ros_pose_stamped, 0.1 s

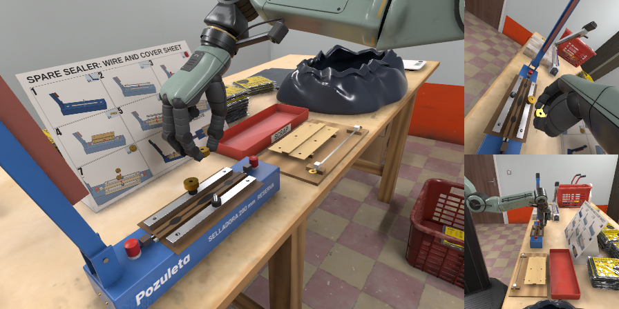R 168 595 132, -1 -1 -100, -79 61 0, 16, tips 19 39 148, 31 73 149, 8 74 149, -14 52 67. Base. Camera -239 407 352, 83 28 -48, 27 -96 -9
pose: {position: {x: 0.1682, y: 0.5952, z: 0.1317}, orientation: {x: 0.439, y: -0.898, z: 0.002, w: 0.006}}
gripper: {position: 0.0156}
thumb: {thumb_x: 0.0190, thumb_y: 0.0388, thumb_z: 0.1479}
index: {index_x: 0.0306, index_y: 0.0733, index_z: 0.1494}
middle: {middle_x: 0.0077, middle_y: 0.0738, middle_z: 0.1495}
ring: {ring_x: -0.0135, ring_y: 0.0521, ring_z: 0.0669}
base: {forward: 0.0000, left: 0.0000, turn_left: 0.000}

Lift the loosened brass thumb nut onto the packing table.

pose: {position: {x: 0.1936, y: 0.6094, z: 0.1312}, orientation: {x: 0.368, y: -0.930, z: 0.000, w: 0.002}}
gripper: {position: 0.0006}
thumb: {thumb_x: 0.0198, thumb_y: 0.0511, thumb_z: 0.1442}
index: {index_x: 0.0295, index_y: 0.0677, index_z: 0.1477}
middle: {middle_x: 0.0072, middle_y: 0.0669, middle_z: 0.1466}
base: {forward: 0.0001, left: 0.0000, turn_left: 0.000}
